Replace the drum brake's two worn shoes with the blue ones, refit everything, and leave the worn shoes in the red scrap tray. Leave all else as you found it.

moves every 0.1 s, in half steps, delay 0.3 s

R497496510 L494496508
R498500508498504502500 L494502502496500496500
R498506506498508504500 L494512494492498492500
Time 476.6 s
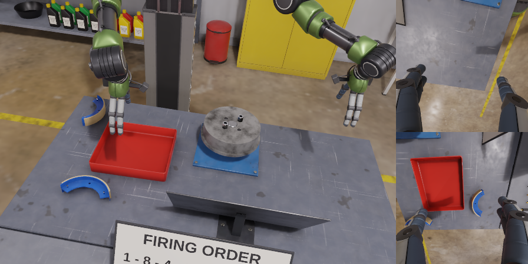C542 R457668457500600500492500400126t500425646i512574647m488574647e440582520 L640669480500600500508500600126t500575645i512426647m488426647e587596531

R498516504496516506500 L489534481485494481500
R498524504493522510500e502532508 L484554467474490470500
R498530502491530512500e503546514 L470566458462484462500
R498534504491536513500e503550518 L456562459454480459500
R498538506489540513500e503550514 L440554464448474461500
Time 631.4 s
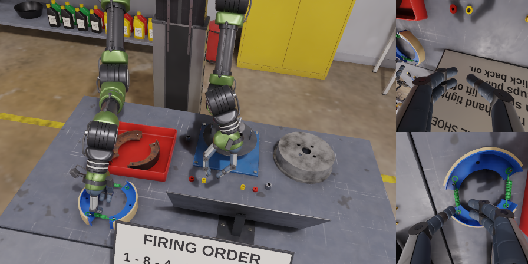C542 R445721410501600501521499598024t500479646i512520647m488520647e441673514 L530702432470589466595525484016t500517645i512483647m488484646e538696525

R500500502498500500500
hold
hold
hold
R499516504
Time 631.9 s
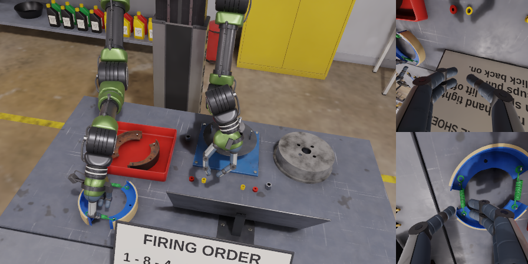C542 R444723408501600500522499598024t500479646i512520647m488520647e441670512 L530701432470589466595525484016t500517645i512483647m488484646e538697525

R499530504
R499540504
R500534502
R501530504500502500500
R501524504
R499516504
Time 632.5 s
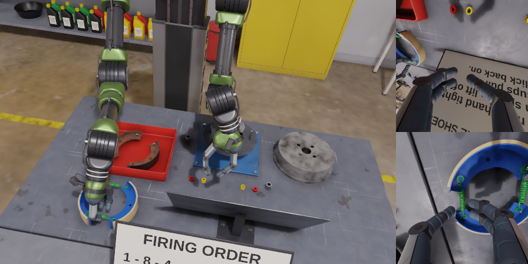C542 R444727408500600500522500598024t500479646i512520647m488520647e441670512 L530701432470589466595525484016t500517645i512483647m488484646e538696525

hold
hold
Rt500505500i500496500m500495500
Ri500495500
Rt500505500i500495500m500495500
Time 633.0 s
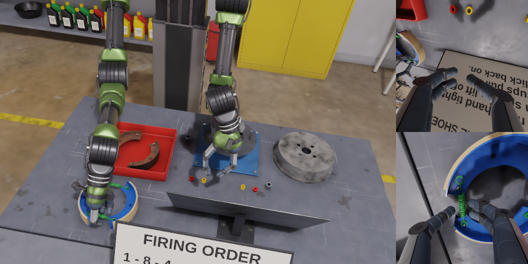C542 R445732408500600500523500597024t500479646i512520647m488520647e441670512 L530701432470589466595525484016t500517645i512483647m488484646e538696525

Rt500505500i500495500m500494500
Rt500505500i500495500m500495500
Rt500505500i500495500m500494500
Rt500505500i500499500m500500499
Rt500503498i500497498m500496498
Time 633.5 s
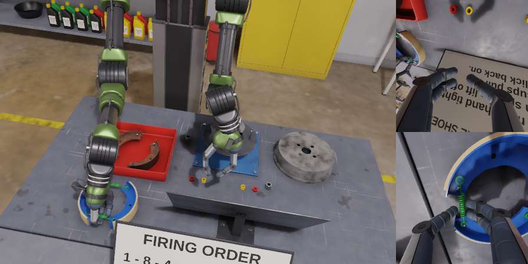C542 R444732408500600500523500597014t500484646i512515647m488515647e441670512 L530701432470589466595525484016t500517645i512483647m488484646e538696525

Rt500508496i500493497m500492497
Rt500512494i500489496m500488496
hold
Ri500490496
hold
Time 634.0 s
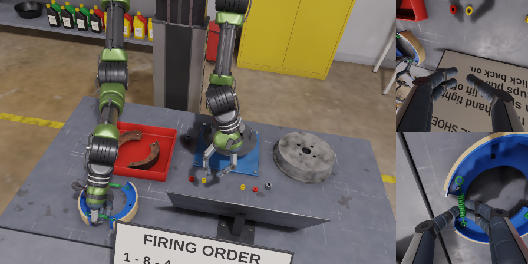C542 R444732408500600500523500597008t500488645i512513647m488513647e441670512 L530701432470589466595525484016t500517645i512483647m488484646e538696525

hold
R502492502502500514500
R506488501506498527500
R510486500506494527500
R512490500503490516500
R512494502499486506500
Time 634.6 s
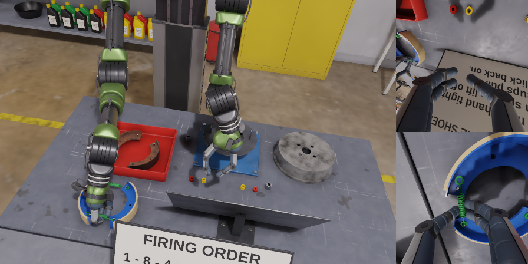C542 R444732408499600501523500597006t500489645i512512646m488512647e441670511 L530701432470589466595525484016t500517645i512483647m488484646e538696525

R511498504500484500500
R511498504500484500500
R509498503500486500500
R509498503500490500500
hold
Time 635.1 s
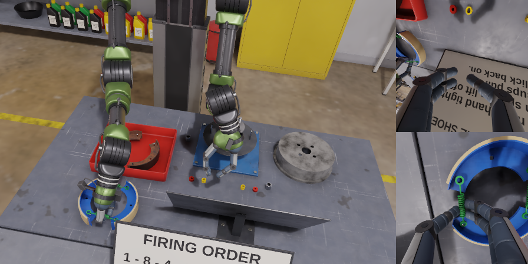C542 R447731408487599502515500599006t500489645i512512646m488512647e445667510 L530701432470589466595525484016t500517645i512483647m488484646e538696525

hold
hold
hold
hold
hold
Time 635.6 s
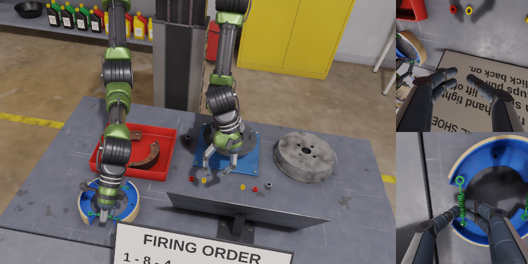C542 R448731408487599502509500600006t500489645i512512646m488512647e445668510 L530701432470589466595525484016t500517645i512483647m488484646e538696525

R497498507500498498500
R495498507499496496500
R493500509499496492500
R493502507498496486500
R493504507499498482500
R494506503499498480500
R496504503499500484500
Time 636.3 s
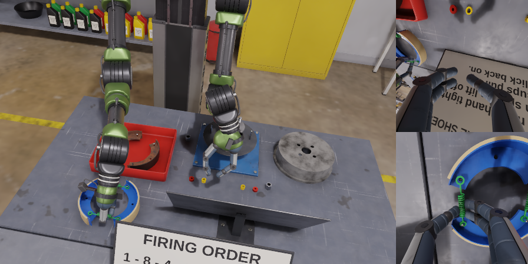C542 R448731408489599501507500600006t500489645i512512646m488511647e444669511 L530701432470589466595525484016t500517645i512483647m488484646e538696525

hold
R499500504499500496500
R501498504
hold
hold
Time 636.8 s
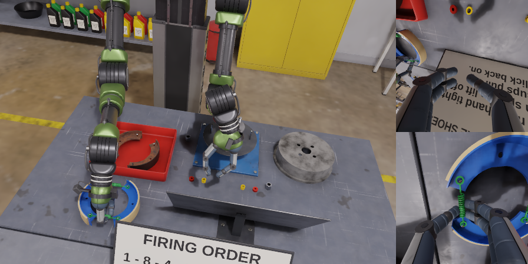C542 R447732408500600500506500600006t500489645i512512646m488512647e441671512 L530701432470589466595525484016t500517645i512483647m488484646e538696525

hold
Rt500506498i500495498m500495498
Rt500499500i500499500m500499500
Rt500499500i500501500m500502500
Rt500498500i500503500m500503500
Rt500497500i500504500m500504500
Rt500495500i500506500m500506500
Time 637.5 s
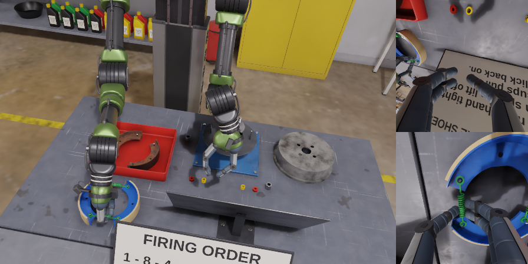C542 R447732409501600500506500600009t500487645i512513647m488512647e441671513 L530701432470589466595525484016t500517645i512483647m488484646e538696525

Rt500495500i500503500m500504500
Ri500502500
hold
hold
R498490502 L492488501500502500500t500504500i500497500m500496500
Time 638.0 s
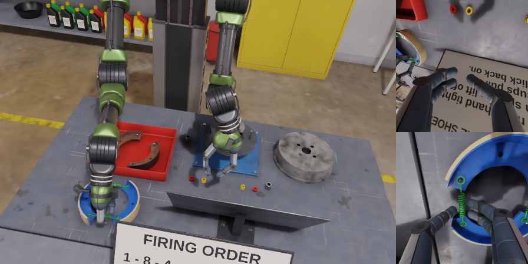C542 R447732409501600500506500600020t500481645i512518647m488518647e441671513 L530701432470589466595525484016t500517645i512483647m488484646e538696525

R498474502 L478468500498504498500
R497450505500504498500t500498500i500502500m500502500 L453448496495506497500i500497500
R491424509499512496500 L423438490489510498500
R482402515501530494500i500501500 L396446486489512498500
R471388523502550489500 L376462484494514501500
R460400531504570485500 L365482481500512502500
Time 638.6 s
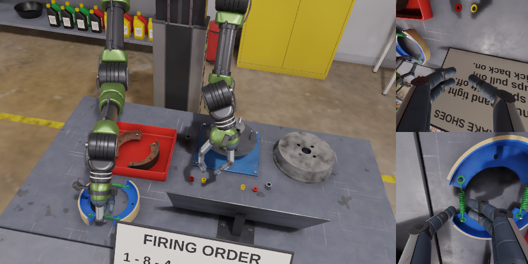C542 R447729409501600500507500600022t500480646i512519647m488519647e441672513 L527697431470589465595525482023t500521645i512481647m488480646e537695523

R451430536505584481500 L363492480505512505500
R448464539509594480500 L363504480509510507500
R446486539513596480500 L365516479514510510500
R446496539517596479500 L377540479524504510500
R446500539519596479500 L396570482534498507500
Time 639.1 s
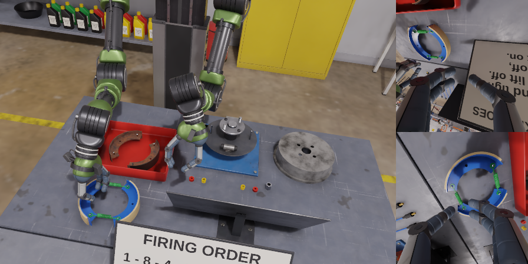C542 R440708414511599499549495587024t500479646i512520647m488520647e439673514 L499690427466588466593525472024t500521645i512480647m488480646e526690516

R446514541521596478500 L421596486543492501500
R448532539525594478500 L443610489550486496500
R453548536523582482500 L463602494546486495500
R466554526520560487500 L477580498534490495500
R479546520513538492500 L488554502518494497500
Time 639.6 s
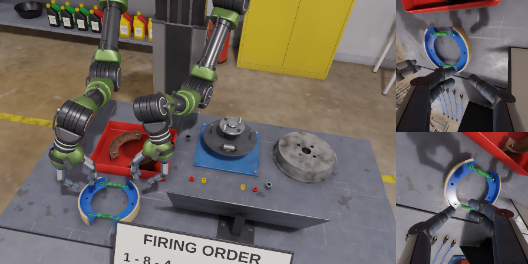C542 R430708421525597498589477539024t500479646i512520647m488520647e433672513 L476701423462591484591533477024t500521645i512480647m488480646e515680508

R492528511 L496528503
R497512507502508498500
L502502502500500500500
hold
hold
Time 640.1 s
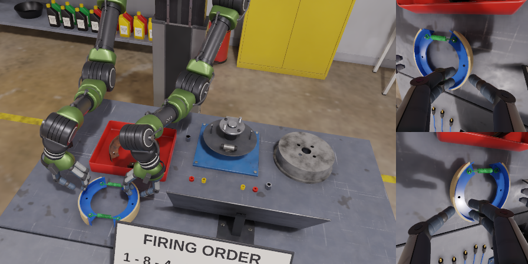C542 R423718426534594498594466495024t500479646i512520647m488520647e428671513 L471718422466594503594534491024t500521645i512480647m488480646e511669500

hold
hold
hold
R503498504
hold
R505498503 L503498504
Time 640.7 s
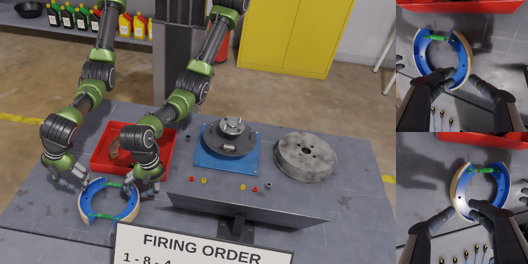C542 R423718426534594497594465494024t500479646i512520647m488520647e428671513 L471718422466594503594534491024t500521645i512480647m488480646e511669500

L505498503
hold
hold
hold
R500522502 L500522502
R502546500 L500546502
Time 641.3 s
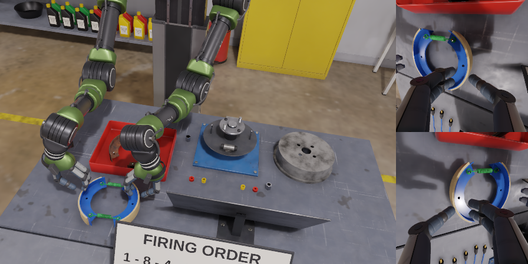C542 R423718426534594497594465494024t500479646i512520647m488520647e428671513 L471718422466594503594534491024t500521645i512480647m488480646e511669500

R502558500 L500558500
R502554500 L500554500500502500500
R502546502 L500546502
R501538504 L503538504
R501524504 L503524504
hold
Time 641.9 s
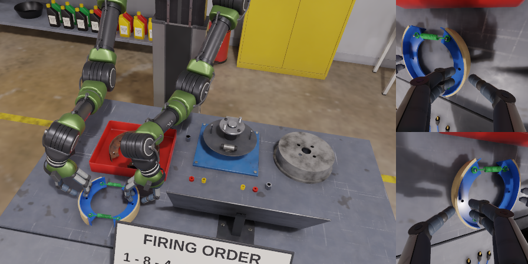C542 R423725426535594498594465494024t500479646i512520647m488520647e428672513 L471725422466594503594534491024t500521645i512480647m488480646e511669500

hold
Rt500504500i500495500m500494500 Lt500496500i500505500m500504500
Rt500505500i500494500 Lt500495500i500506500
Rt500505500m500494500 Lm500505500
Rt500505500i500494500m500493499 Lt500495500i500506500m500505500
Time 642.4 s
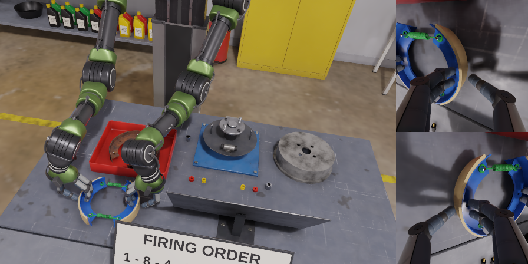C542 R423732426535594497594465494024t500479646i512520647m488520647e428672513 L471732422466594503593534490024t500521645i512480647m488480646e511670500

Rt500505500i500494500m500493500 Lt500495500i500506500m500505500
Rt500500499i500494500m500494500 Lt500495500i500506499m500505500
Rt500499500i500494500m500494500 Lt500495500i500500499m500505500
Ri500494500m500499499 Lt500501500m500505500
Rt500512496i500492496m500491496 Lt500494497i500507497m500504498
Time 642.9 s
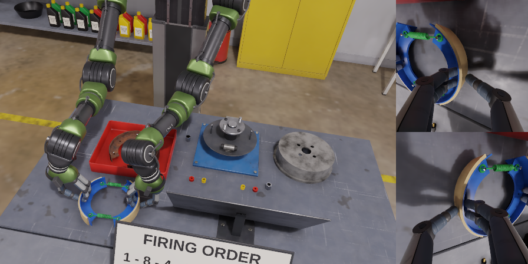C542 R423732426534594497594465494009t500485646i512512647m488511647e428672513 L471732422466594503593534490010t500514645i512487647m488486647e511670500

Rt500524488i500485491m500483491 Lt500483491i500517493m500513493
Rt500531482i500478487m500476487 Lt500473484i500524489m500521489
Ri500478487 Lt500472483i500525488m500522488
Rt500528484
Rt500527484 Lt500474484i500524488
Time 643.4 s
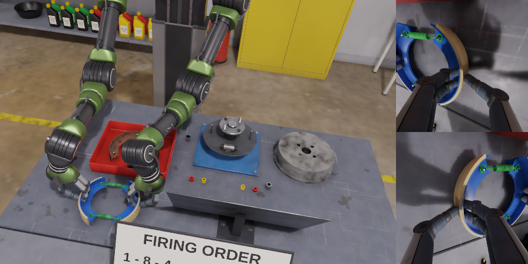C542 R423732426534594497594465494004t500487645i512507647m488508647e428672513 L471732422466594503594534490004t500511645i512489646m488490646e511670500

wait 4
L500494502
R500494502
hold
hold
hold
R501494504 L503492504
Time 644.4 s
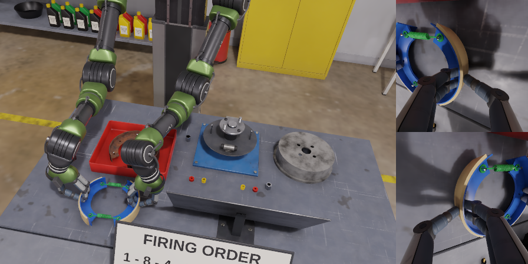C542 R423732426535594497594465494002t500488644i512507646m488507646e428672513 L471732422466594503594534490002t500510644i512490646m488490646e511669500

R501486504e499482494 L503484504e499484496
R501474504e499470494 L503474504e499472496
R503458504e499454492 L503460504e499454494
R503446504e499444492 L503446504e499446494
R501434504e499440494 L503434504e499442494
R501430504e499440492 L503430504e499442494
